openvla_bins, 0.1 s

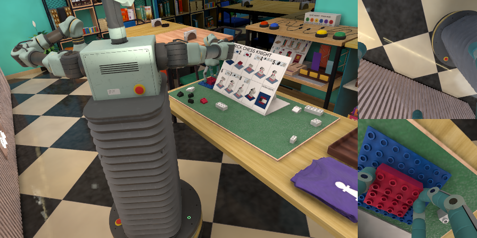R 226 -280 1671, 12 84 53, 77 -42 49, 39, tips 0 -67 146, 5 6 146, -5 6 147. L -508 -273 1394, 10 85 52, 100 -8 -5, 142, tips 0 82 147, 71 -41 147, -71 -41 147. Base. Camera 702, -10 -85 -52

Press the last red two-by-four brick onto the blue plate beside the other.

128 130 129 128 128 128 77 128 128 128 128 128 128 128 128 128 128 128 128 128 128 128 255 128 128 128 128 128 128 128 128 128 128 128 128
